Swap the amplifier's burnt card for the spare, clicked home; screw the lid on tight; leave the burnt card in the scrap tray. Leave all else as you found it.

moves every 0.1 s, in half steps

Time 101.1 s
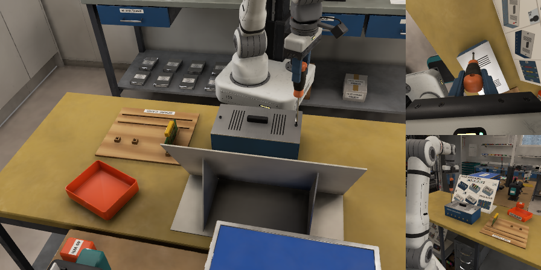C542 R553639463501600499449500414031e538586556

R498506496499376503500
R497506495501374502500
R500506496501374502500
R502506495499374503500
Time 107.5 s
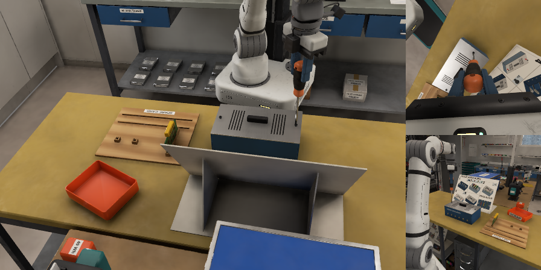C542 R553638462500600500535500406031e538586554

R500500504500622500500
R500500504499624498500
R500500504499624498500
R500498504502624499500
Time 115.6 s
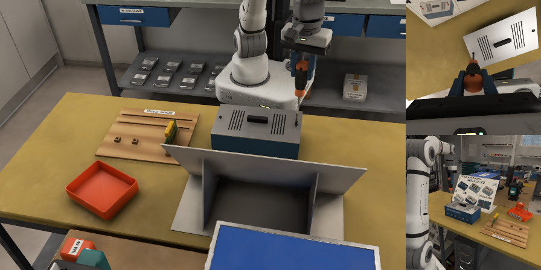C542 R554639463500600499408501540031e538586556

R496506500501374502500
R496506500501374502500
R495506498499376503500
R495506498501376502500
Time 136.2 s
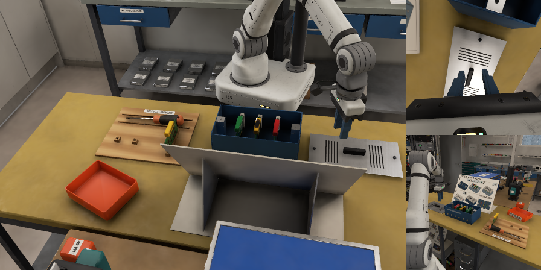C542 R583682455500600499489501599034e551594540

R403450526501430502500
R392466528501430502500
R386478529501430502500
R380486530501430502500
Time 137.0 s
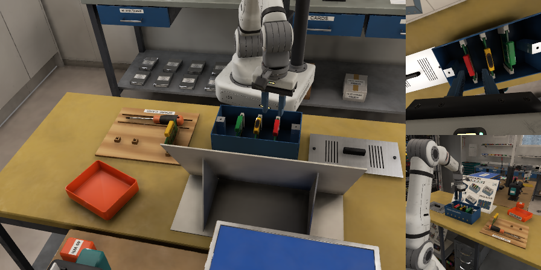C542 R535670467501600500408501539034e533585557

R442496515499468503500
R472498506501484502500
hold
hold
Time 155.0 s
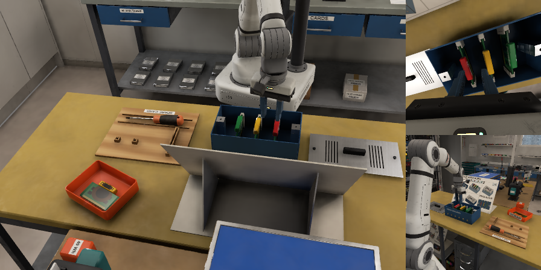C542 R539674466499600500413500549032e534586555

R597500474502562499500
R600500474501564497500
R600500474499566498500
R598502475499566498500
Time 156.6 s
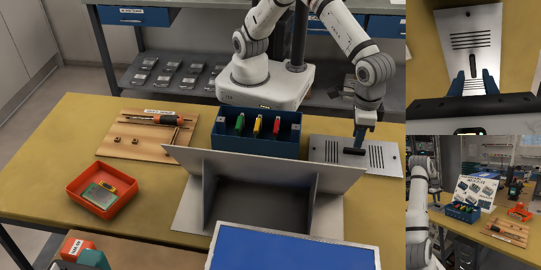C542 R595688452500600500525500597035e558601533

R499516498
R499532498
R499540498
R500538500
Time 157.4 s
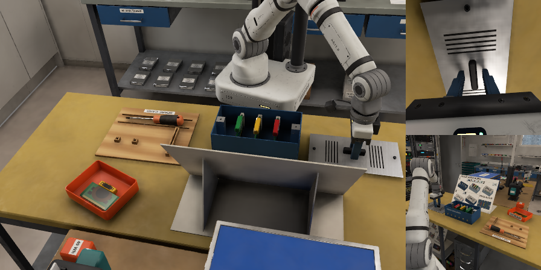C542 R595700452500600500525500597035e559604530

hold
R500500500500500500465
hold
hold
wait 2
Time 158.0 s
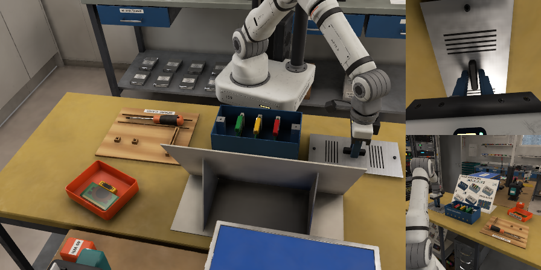C542 R595700452500600500525500597016e559604530

hold
hold
hold
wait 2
R501478502
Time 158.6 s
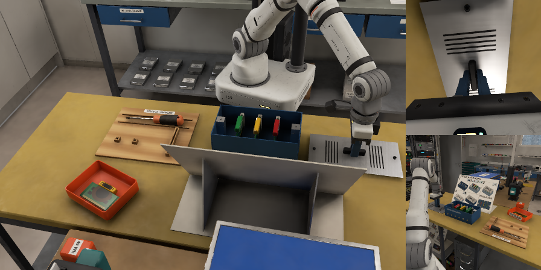C542 R595700452500600500525500597014e559604530

R501452502
R500416500
R496392502
R484388504
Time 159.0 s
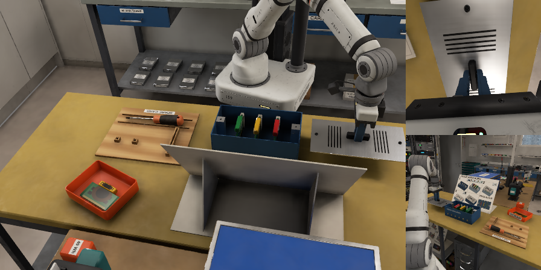C542 R595685452500600500525500597014e558600534

R464402510
R428442518
R395478528
R379496532
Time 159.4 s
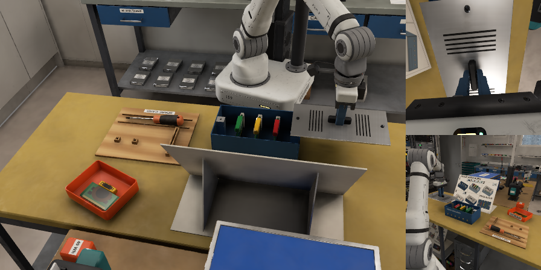C542 R581672455500600500525500597014e550593541

R377498533
R379498532
R376498531
R376498531
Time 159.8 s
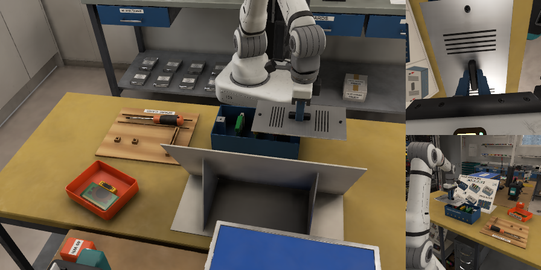C542 R555672462501600500525500597014e539588551

R379498532
R383498530
R394500527
R430512517
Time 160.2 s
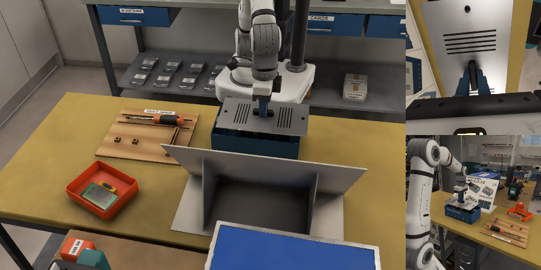C542 R529672468501600500525500597014e532585557

R469522510
R494518501
hold
hold
hold
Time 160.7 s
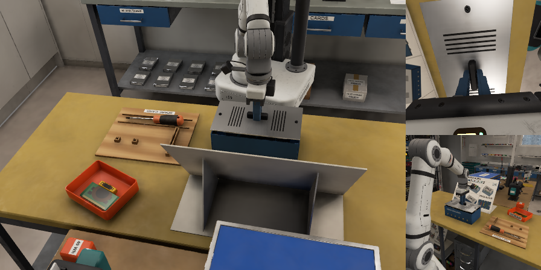C542 R527675469500600500525500597014e531585557

R500502500
R500508500
R500510500
R500508500
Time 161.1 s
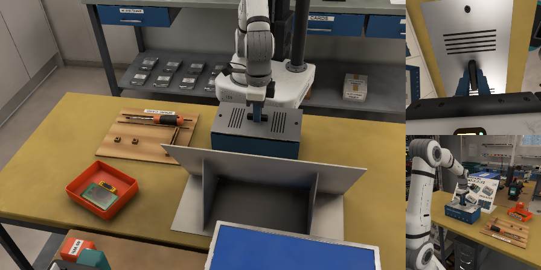C542 R527677469500600500525500597014e531585556

hold
R501500502
hold
hold
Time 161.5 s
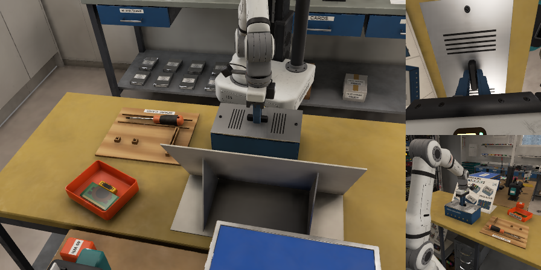C542 R527678469500600500525500597014e531585556

hold
hold
hold
R498500501
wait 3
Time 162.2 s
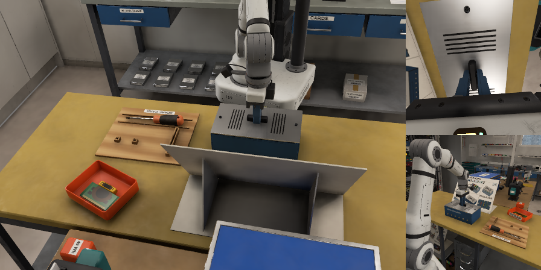C542 R527678469500600500524500597014e531585556

R501502502
R501506502
hold
R500500500
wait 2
R500502500500500500520
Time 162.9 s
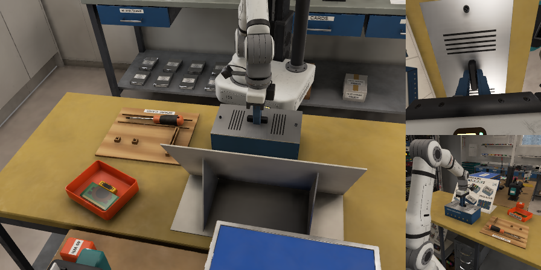C542 R527679469500600500524500597014e531585556

hold
hold
hold
hold
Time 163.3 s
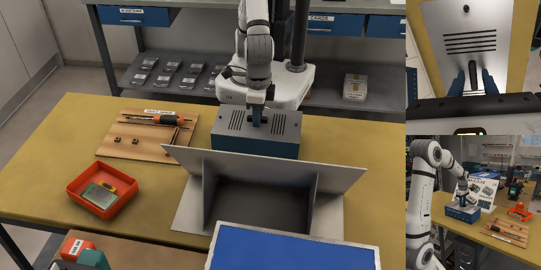C542 R527679469500600500524500597034e531585556

hold
R500488500
R500470500
R484458508
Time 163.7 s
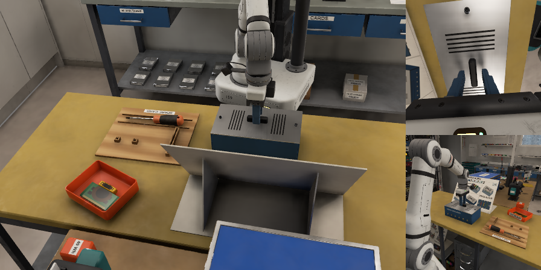C542 R527675469500600500524500597034e531585557

R457460521
R426472532500500500503
R404486542500498500500
R392496548
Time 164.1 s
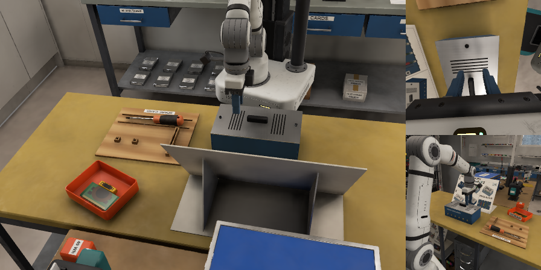C542 R511670476501600500524500597037e528583563

R388500550501498502500
R388500550
R388500550
R388502550
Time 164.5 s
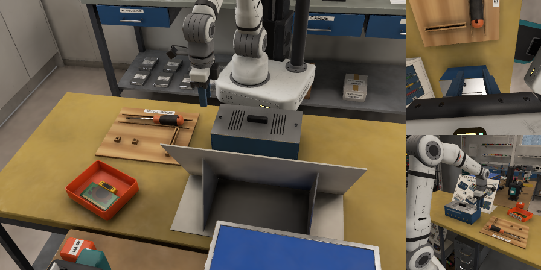C542 R487670487501600500523500597037e524582567

R388506550501498502503
R397520545
R411542538
R432552529
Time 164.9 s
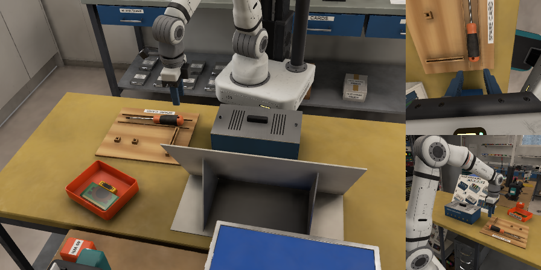C542 R469675495501600500522500598040e518583567

R454544520
R474526511
R491512505
hold
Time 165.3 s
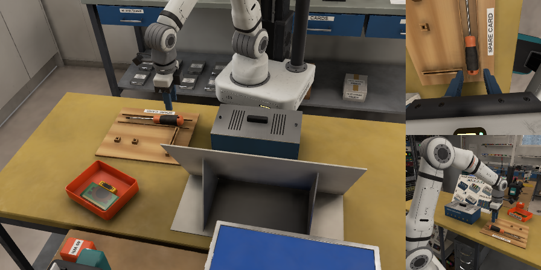C542 R462681498500600500522500598040e514584565

hold
hold
R503524496
R504550495
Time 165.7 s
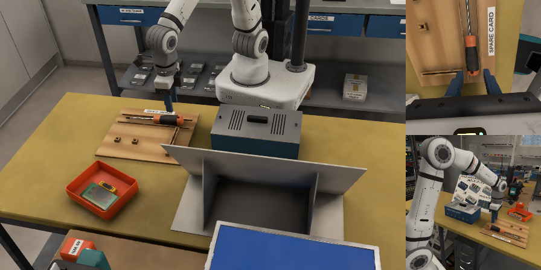C542 R463683497500600500522500598040e514585565

R504564495
R503564496
R504556498
R502546499
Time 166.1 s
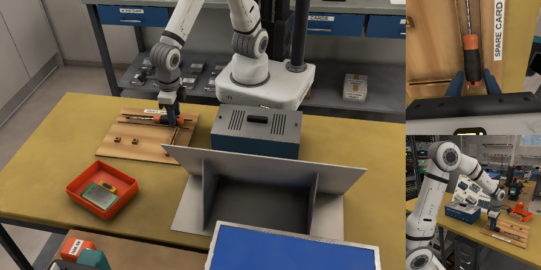C542 R463696496500600500522500598040e510587559

R500524500
R500508500
hold
R500500500500500500460
hold
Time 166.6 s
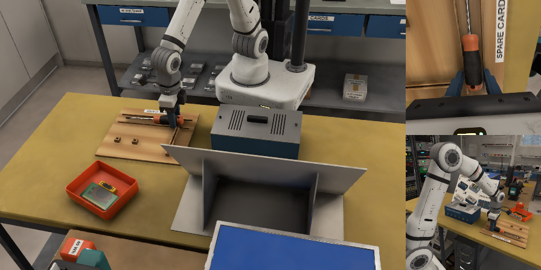C542 R463699496500600500522500598036e509588558

hold
hold
hold
hold
R500478500
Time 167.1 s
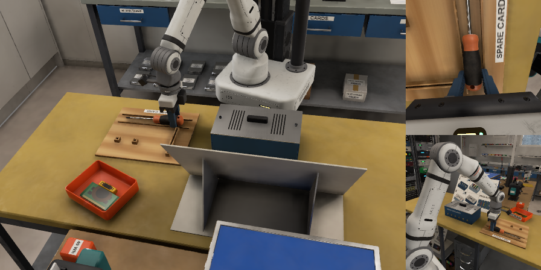C542 R463699497500600500522500598032e509588558

R500456500496502497500
R496436500488508486500
R492428502481512472500
R488426502478516462500
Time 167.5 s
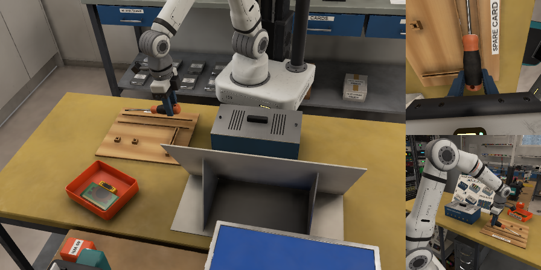C542 R463687496510599493527504596032e510586564

R487428500474520459500
R486430499472520456500
R486432499470520457500
R484438499470520457500
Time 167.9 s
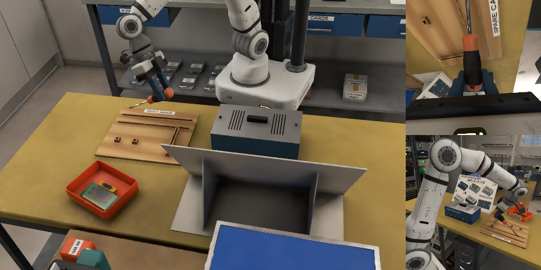C542 R459671496540586467546512588032e506586568

R484444499473520458500
R482450500472520456500
R482456500470520457500
R482464500470520457500
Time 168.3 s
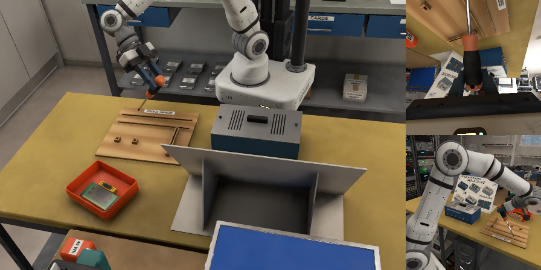C542 R456661496557561445562513578032e498588570

R482470500473520458500
R479476500473520458500
R479478502471520459500
R479482502472518460500
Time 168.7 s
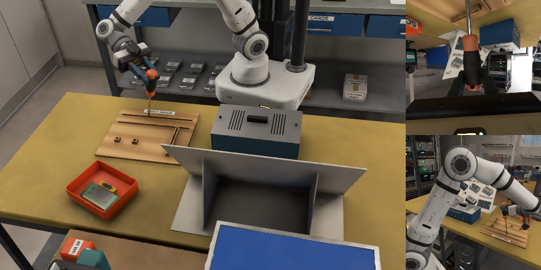C542 R451656496561530427575506566032e490591571

R481486503477516465500
R488498502485510476500
R495512503
R500520500498500496500
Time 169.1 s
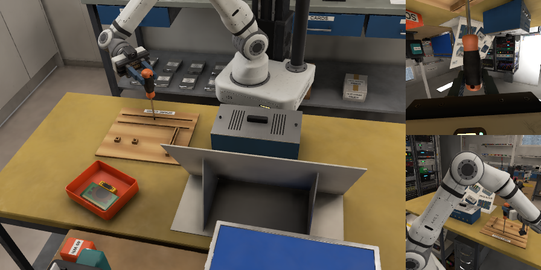C542 R449656497560514421580500561032e485594571

R502518499
R500512500
R500512500503500501500
hold
hold
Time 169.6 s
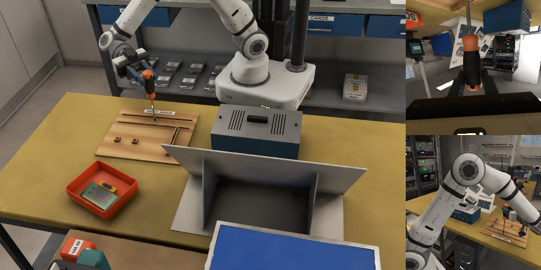C542 R449657497560513421580501561032e484594571

R498516501521500514500
R496518502540500529500
R496520505551500536500
R492518506549502537500
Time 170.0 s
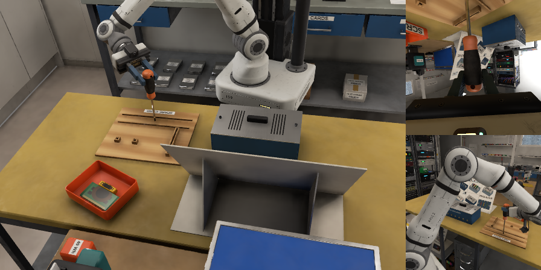C542 R449657497558532425579500561033e490591572

R490518507547502538500
R489518506547502538500
R489518506547500538500
R489518508550500539500
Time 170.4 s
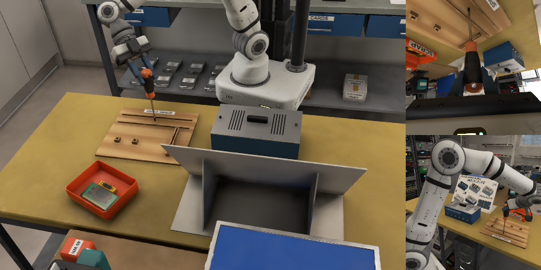C542 R448659499544570444579499561032e500587572

R489516510550500539500
R491516509549500537500
R491516509549502537500
R489516510549502537500
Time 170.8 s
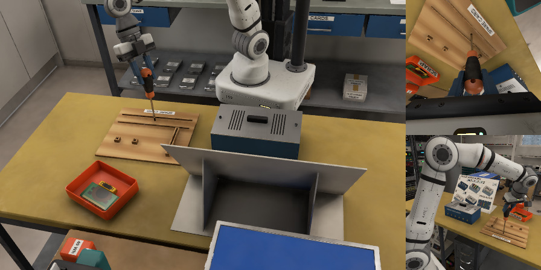C542 R447660500526591467579500561032e507585571

R489516510549500537500
R489516508546500535500
R491514505531500524500
R495514503515500512500
